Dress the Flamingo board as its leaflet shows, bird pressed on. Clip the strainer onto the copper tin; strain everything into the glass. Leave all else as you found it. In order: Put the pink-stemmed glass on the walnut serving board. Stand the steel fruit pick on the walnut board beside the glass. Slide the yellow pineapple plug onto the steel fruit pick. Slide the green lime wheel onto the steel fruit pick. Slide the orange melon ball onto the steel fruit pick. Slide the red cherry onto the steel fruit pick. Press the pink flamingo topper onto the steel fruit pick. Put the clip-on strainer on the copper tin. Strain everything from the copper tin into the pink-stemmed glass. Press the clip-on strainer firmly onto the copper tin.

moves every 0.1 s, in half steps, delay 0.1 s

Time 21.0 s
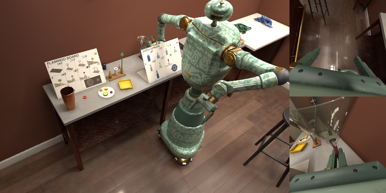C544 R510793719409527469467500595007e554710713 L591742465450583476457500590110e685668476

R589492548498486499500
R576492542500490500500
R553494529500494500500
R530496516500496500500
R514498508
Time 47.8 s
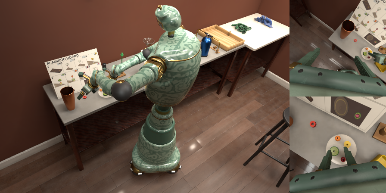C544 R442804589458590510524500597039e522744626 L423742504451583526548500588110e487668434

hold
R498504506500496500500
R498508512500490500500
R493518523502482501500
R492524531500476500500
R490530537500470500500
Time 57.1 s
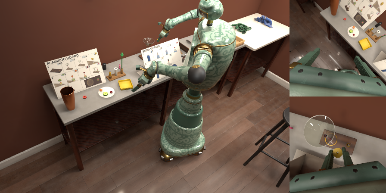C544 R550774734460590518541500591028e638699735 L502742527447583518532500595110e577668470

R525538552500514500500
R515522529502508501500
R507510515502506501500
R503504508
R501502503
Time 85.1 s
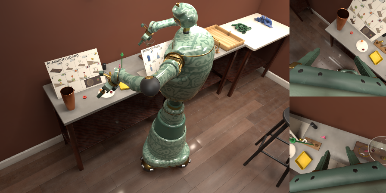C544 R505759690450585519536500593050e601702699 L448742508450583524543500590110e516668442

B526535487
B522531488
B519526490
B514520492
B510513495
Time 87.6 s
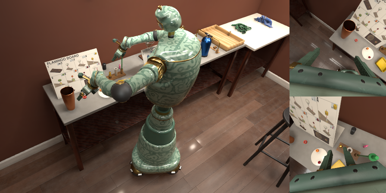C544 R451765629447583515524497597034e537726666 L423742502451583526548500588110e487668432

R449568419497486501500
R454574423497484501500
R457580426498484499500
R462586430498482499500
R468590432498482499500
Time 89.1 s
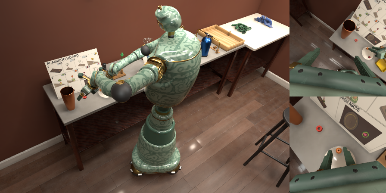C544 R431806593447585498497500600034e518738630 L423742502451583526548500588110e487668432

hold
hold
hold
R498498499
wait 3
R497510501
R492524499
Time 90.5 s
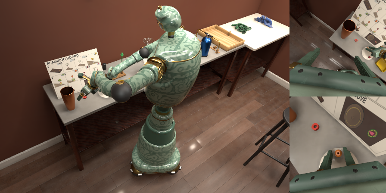C544 R428815593447585498497500600034e517739623 L423742502451583526548500588110e487668432

R502504501
hold
hold
R500500500500500500466
hold
R500498500
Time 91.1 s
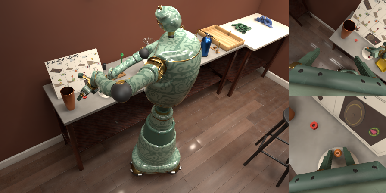C544 R428817593447585498497500600024e517739622 L423742502451583526548500588110e487668432

hold
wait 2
R500488500
R500472500
R502444501
R503420499
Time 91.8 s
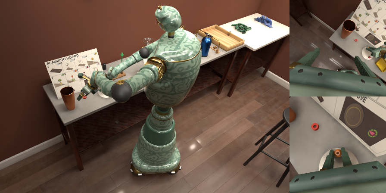C544 R428814593447585498497500600023e517739624 L423742502451583526548500588110e487668432

R503400499
R500394500
R500396500
R500406500499500497500
R500432500
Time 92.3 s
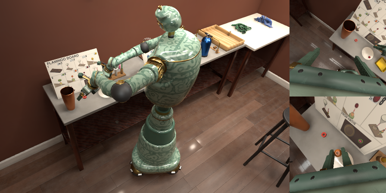C544 R428790593446584498496500600023e516733635 L423742502451583527548500588110e487668432

R498456499
R500480500
R500492500
R500498500
hold
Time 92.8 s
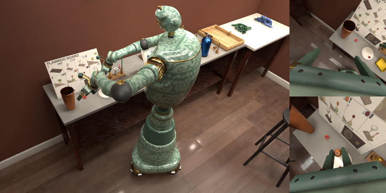C544 R428779593447585498497500600023e515729638 L423742502451583526548500588110e487668432

hold
B498497501
B494492503
B490486505
B486480507
B483474509
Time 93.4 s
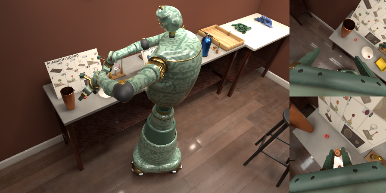C544 R431779593448585498496500600023e517729639 L426742502451583526547500588110e491668433

B479469511
B476465513
B473460514
B471457515
B469455516
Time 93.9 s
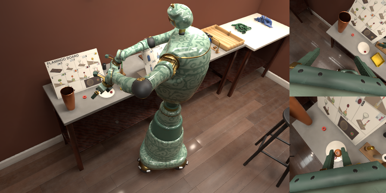C544 R446779599448585495492500600023e530729648 L445742508450583524544500590110e512668441

B469454517
B469453517
B468453517
B469455516
B471458515
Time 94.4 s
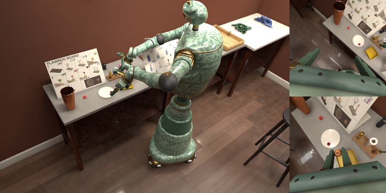C544 R467779608448585492486500599023e549729662 L472742517448583521538500592110e543668454

B473460514
B476464513
B479469511
B482474509
B485479507
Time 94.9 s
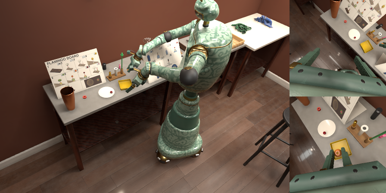C544 R485779616448585490481500598023e563729674 L494742526447583518533500594110e568668466

B490485505
B494491503
R498500499
hold
hold
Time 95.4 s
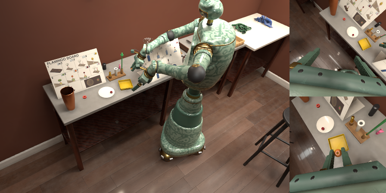C544 R491779620448585489479500598023e569729678 L502742529447583517532500595110e577668471

hold
hold
R500490511500502500500
R499480521500504500500
R495462541500506500500
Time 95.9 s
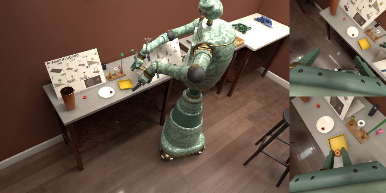C544 R491779620448585489480500598023e569729679 L501742529447583518532500595110e576668471

R496446561499510497500
R498434578499512497500
R502432586501514498500
R510436593501514498500
R519444597499516497500
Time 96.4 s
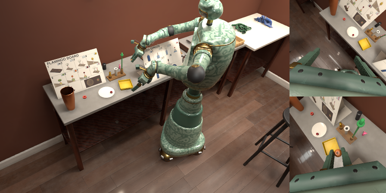C544 R490765636448585493488501599023e570723691 L501742529447583518532500595110e576668471

R532454602499516497500
R541466605501516496500
R550480605501516496500
R558492601501516498500
R566502598501516498500
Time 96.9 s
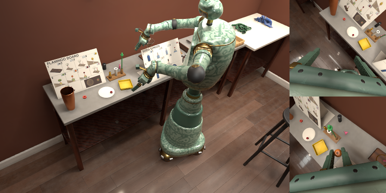C544 R499754662449586500502501600023e580717710 L501742529447583518532500595110e576668471

R567508594501516498500
R572514593499516497500
R572516593499516497500
R573514594501516498500
R572514593500516500500
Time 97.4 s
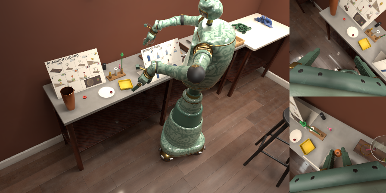C544 R516756686450586507516501599023e601714726 L501742529447583518532500595110e576668471

R570516591500516500500
R570520593500516500500
R568526592502516501500
R565532593502516501500
R562538592500516500500
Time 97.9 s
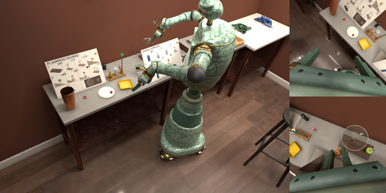C544 R534760710451586515530501595023e625706735 L501742529447583518532500595110e576668471

R560544591500516500500
R557552588502516501500
R553556586502516501500
R546556577502516501500
R538554568502514501500
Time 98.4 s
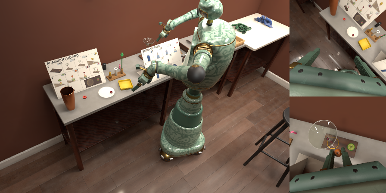C544 R549773733453585522543500590023e640698737 L501742529447583518532500595110e576668471

R525540546502510501500
R515524527500506500500
R508510514
R504504506
R501502503
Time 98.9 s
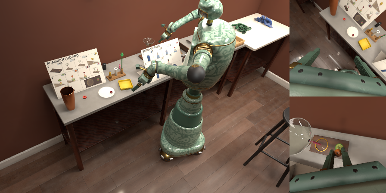C544 R555782744454585526550500587023e641697736 L501742529447583518532500595110e576668471

hold
hold
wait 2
R490502503
R480506507
R476510512
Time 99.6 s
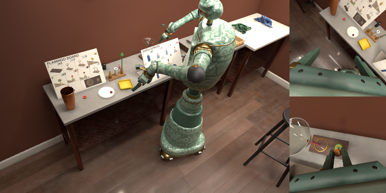C544 R554782745454585526550500587023e641698736 L501742529447583518532500595110e576668471

R478510513
R486510508
R495512502
R500522500
R500530500
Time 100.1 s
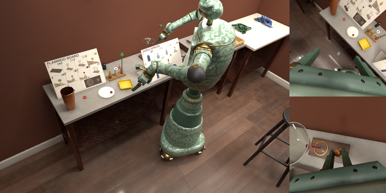C544 R550785747454585526550500587023e637702736 L501742529447583518532500595110e576668471

R500542500
R501552498
R503544499
R503530499
R502514501
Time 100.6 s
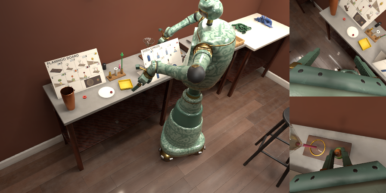C544 R550796747454585526550500587023e635708735 L501742529447583518532500595110e576668471

hold
R501504498500500500500
hold
hold
R502504501498500499515
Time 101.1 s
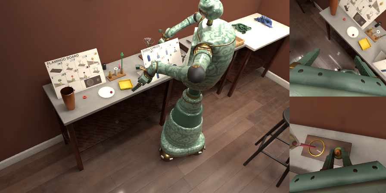C544 R550797747454585527550500587023e634709734 L501742529447583518532500595110e576668471

R500504500498500499510
hold
hold
hold
hold
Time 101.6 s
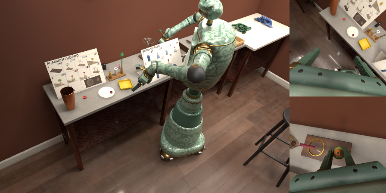C544 R550798747454585526550500587033e634710734 L501742529447583518532500595110e576668471

hold
hold
R502486501
R502468501
R502440501
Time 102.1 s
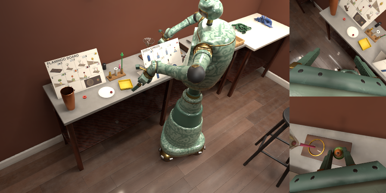C544 R550797747454585526550500587033e634709735 L501742529447583518532500595110e576668471

R505418498
R517402494501504503500
R523398483502506505500
R509412454504504506500
R481432425503498503500
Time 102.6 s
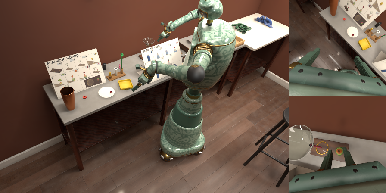C544 R553777746453584528552500586033e642696736 L501742529447583518532500595110e576668471

R459450405502492501500
R452458401499484497500
R454462408497478497500
R458464418497476497500
R469472439497482497500
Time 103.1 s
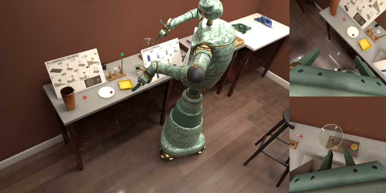C544 R544763723450583524543499590033e637699737 L501742529447583518532500595110e576668471

R482480463497488497500
R491488484
R498496495
R500500500500498500500
hold
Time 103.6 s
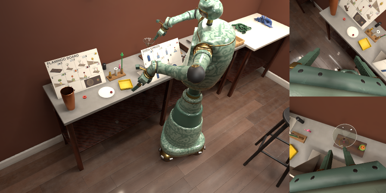C544 R540758714450585518535500594033e631703736 L501742529447583518532500595110e576668471

hold
hold
B502504499
B507510496
R499498497 B512518493
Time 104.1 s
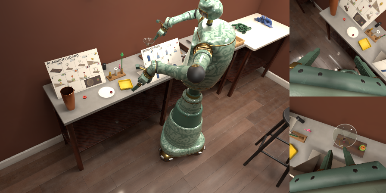C544 R539758714450585518534500594033e631703736 L501742529447583518532500595110e576668471

B517525491
B522532489
B526537487
B528542485
B531545483
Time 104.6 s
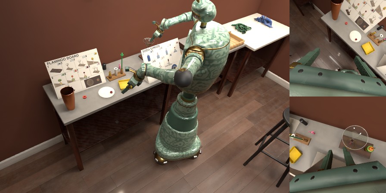C544 R530758705451585520538500593033e623702725 L484742521448583520536500593110e559668461

B533548482
B534550482
B534549483
B533548483
B531546484
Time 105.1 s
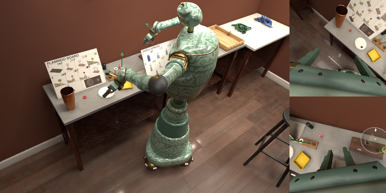C544 R513758691452585523543500590033e609702705 L456742510449583523542500591110e528668447

B528542485
B525536487
B521530489
B516524491
B511516494
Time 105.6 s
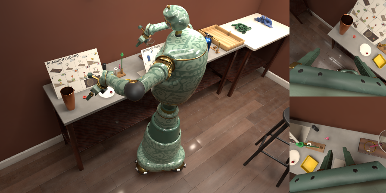C544 R500758681454585525548500588033e595703690 L434742503451583525546500589110e502668436

B506509497
hold
hold
hold
hold
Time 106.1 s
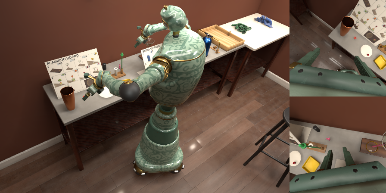C544 R498758680454585525548500588033e592703686 L431742502451583526547500588110e496668433

hold
hold
hold
R492504493501498498503
R480508484503496499500
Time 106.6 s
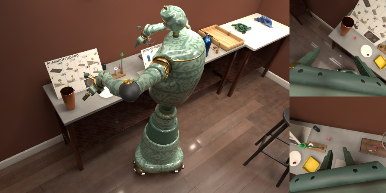C544 R498758680454585526548500588035e592702686 L431742502451583526547500588110e496668433

R464514465503492497495
R451520447507488494500
R447524426507486492500
R448522412507484492500
R451518402507484492500
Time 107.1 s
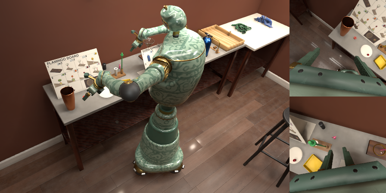C544 R487763667455586525540494591031e579712685 L431742502451583526547500588110e496668433

R454516401505484493500
R455516399504484495500
R455518399504484495500
R454518401502484494500
R454522401500486496500
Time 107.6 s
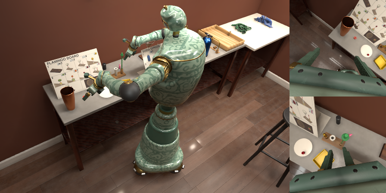C544 R475768641457588522526488596031e557724676 L431742502451583526547500588110e496668433

R456528402498486499500
R458534403497484501500
R461542406497484503500
R463550407495486502500
R465560412493486506500
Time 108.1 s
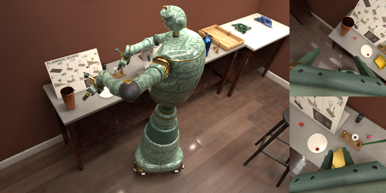C544 R463777616456588515513490599031e540732661 L431742502451583526547500588110e496668433

R467566417493486508500
R473574424491486507500
R476578429491486507500
R480576439490486509500
R483568449492488510500
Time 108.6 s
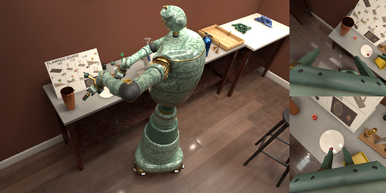C544 R455796596451587504502496600031e533739646 L431742502451583526547500588110e496668433

R489550466493492506500
R496528481
R500516494497498503500
R500508496
hold
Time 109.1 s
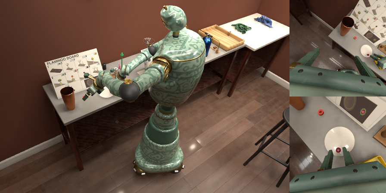C544 R453805589447585498497500600031e533743639 L431742502451583526547500588110e496668433

R500500500500500500500
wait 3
R496510499
R490524498
R488538498
R489544500
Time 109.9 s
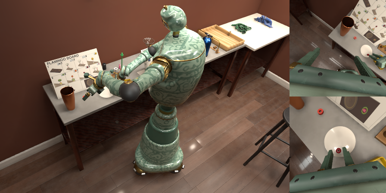C544 R452808589447585498497500600031e532743637 L431742502451583526547500588110e496668433

R494540500
R499532502
R502518501
hold
hold
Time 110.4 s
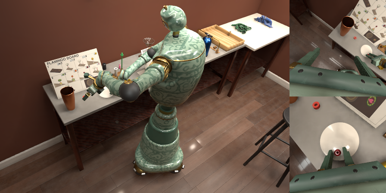C544 R450817589447585498497500600031e532745633 L431742502451583526547500588110e496668433

R500498500500500500469
hold
hold
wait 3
R502488501
R502472501
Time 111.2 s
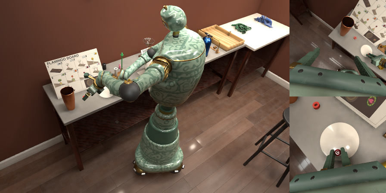C544 R450817589447585498497500600020e532745633 L431742502451583526547500588110e496668433

R506446507
R512424513499502497500
R519408524498502495500
R526400533497502492500
R536400539497502492500
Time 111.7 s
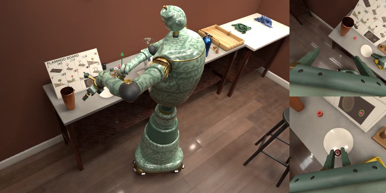C544 R453802591448585498497501600020e533742641 L431742502451583526547500588110e496668433

R542404542498502493500
R548406544
R554410544501500498500
R558412545502500501500e535468560
R560416546501498503500
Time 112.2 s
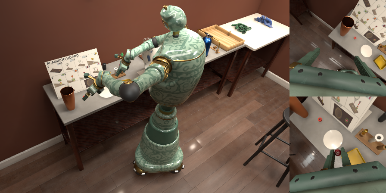C544 R464777602451587497498503600020e538733658 L431742502451583526547500588110e496668433

R556424545503498503500
R552434539503498503500
R538452529503500503500
R523470517501500503500
R512486509
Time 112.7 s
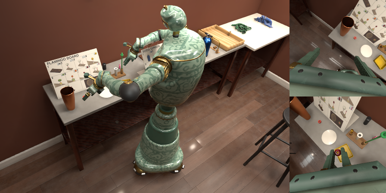C544 R477759612447585498497500600020e548724671 L431742502451583526547500588110e496668433

hold
hold
hold
R500500500 B499499500
B497495502
B493489504
